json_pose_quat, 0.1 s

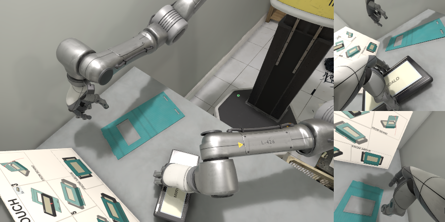R 782 -349 143, -28 14 -95, 84 -44 -31, 37, tips 13 14 134, 16 88 135, 7 47 80, -11 43 71. L 750 -3 43, 0 0 -100, -44 90 0, 94, tips 9 5 134, 25 -105 136, 7 -105 136, -12 -105 132. Base. Camera 848 131 725, -33 -42 -84, -68 72 -10
{"right": {"position": [0.782, -0.349, 0.143], "rotation": [0.133, -0.846, -0.510, 0.082], "gripper": 0.037, "thumb": [0.013, 0.014, 0.134], "index": [0.016, 0.088, 0.135], "middle": [0.007, 0.047, 0.080], "ring": [-0.011, 0.043, 0.071]}, "left": {"position": [0.750, -0.003, 0.043], "rotation": [0.002, -0.227, 0.974, 0.000], "gripper": 0.094, "thumb": [0.009, 0.005, 0.134], "index": [0.025, -0.105, 0.136], "middle": [0.007, -0.105, 0.136], "ring": [-0.012, -0.105, 0.132]}, "base": [0.000, 0.000, 0.000]}

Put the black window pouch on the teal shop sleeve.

{"right": {"position": [0.781, -0.349, 0.143], "thumb": [0.012, 0.013, 0.134], "middle": [0.006, 0.047, 0.081]}, "left": {"position": [0.733, -0.029, 0.070], "rotation": [0.002, -0.273, 0.962, 0.001], "gripper": 0.079, "thumb": [0.007, -0.012, 0.137], "index": [0.025, -0.095, 0.137], "middle": [0.006, -0.100, 0.135], "ring": [-0.012, -0.104, 0.132]}}
